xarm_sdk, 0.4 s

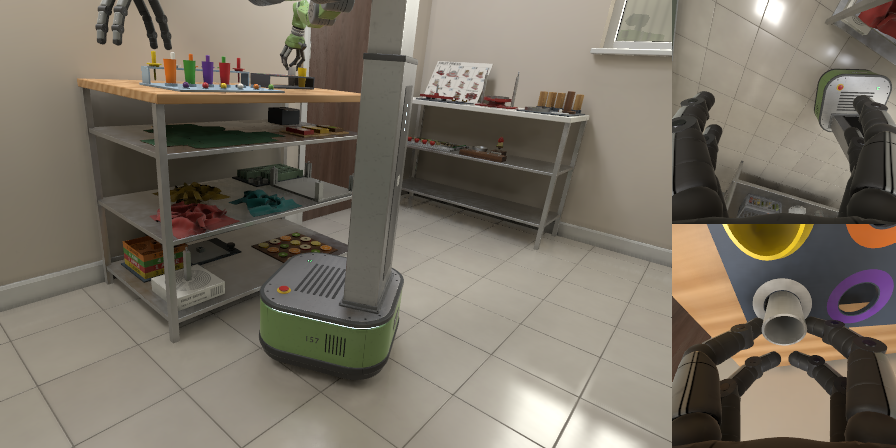R 499 -725 957, 28 -21 -94, 60 80 0, 34, tips 18 -24 147, 18 26 146, -18 12 143, -18 -11 143. L 333 503 987, 0 0 -100, 0 -100 0, 126, tips 18 74 147, 18 -74 147, -18 -74 147, -18 74 147. Base. Camera -342 1299 962, 25 -91 -34, -95 -29 7
right.set_servo_cartesian([499.1, -725.2, 956.7, -179.9, 20.1, 143.5])
right.set_gripper_position(230)
right.move_thumb(18.4, -24.3, 146.6)
right.move_index(18.4, 25.9, 146.1)
right.move_middle(-18.4, 11.9, 142.7)
right.move_ring(-18.4, -11.2, 142.9)
left.set_servo_cartesian([332.8, 503.3, 987.3, 180.0, 0.1, 0.0])
left.set_gripper_position(850)
left.move_thumb(18.4, 74.0, 146.6)
left.move_index(18.4, -74.1, 146.5)
left.move_middle(-18.4, -74.1, 146.5)
left.move_ring(-18.4, 74.1, 146.5)
base.move(0.0, 0.0, 0.0)

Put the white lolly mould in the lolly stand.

right.set_servo_cartesian([499.3, -725.0, 955.4, -180.0, 20.1, 143.4])
right.set_gripper_position(270)
right.move_thumb(18.4, -26.9, 146.5)
right.move_index(18.4, 28.5, 146.2)
right.move_middle(-18.4, 15.0, 142.7)
right.move_ring(-18.4, -14.3, 142.9)
left.set_servo_cartesian([332.8, 503.4, 987.3, 180.0, 0.1, 0.0])
base.move(-0.2, 0.0, 0.0)
